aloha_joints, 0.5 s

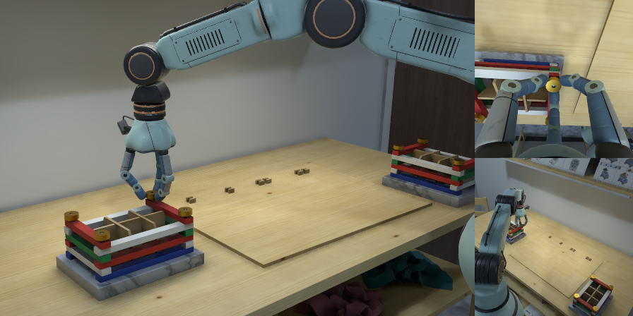R joints -37 65 42 -4 69 155, 548 415 112, 0 -1 -100, -45 -89 1, 22, tips 0 -20 146, 16 10 146, -16 10 146. Torso joints 308. Base. Camera -397 1043 514, 71 -64 -28, -67 -75 1
[-0.641, 1.131, 0.739, -0.066, 1.202, 2.706, 0.16, 0.000, -0.020, 0.146, 0.016, 0.010, 0.146, -0.016, 0.010, 0.146, 0.308, 0.000, 0.000, 0.000]

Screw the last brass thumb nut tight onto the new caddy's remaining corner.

[-0.642, 1.130, 0.739, -0.069, 1.203, 1.535, 0.22, 0.000, -0.024, 0.146, 0.021, 0.012, 0.146, -0.021, 0.012, 0.146, 0.308, 0.000, 0.000, 0.000]
